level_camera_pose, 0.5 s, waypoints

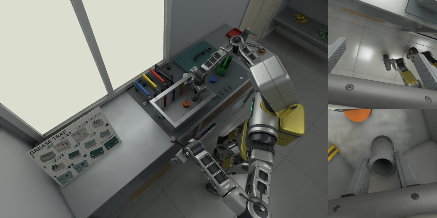R 237 1121 798, 1 100 0, -43 0 90, 38. L 100 956 318, -17 95 26, 70 -7 71, 110. Base. Camera 1219, 1 86 51, 100 -1 0
R559780449501600500457500590038 L525739330483595526570493571110 B500500500

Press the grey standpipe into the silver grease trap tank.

R559784450501600501457500590029
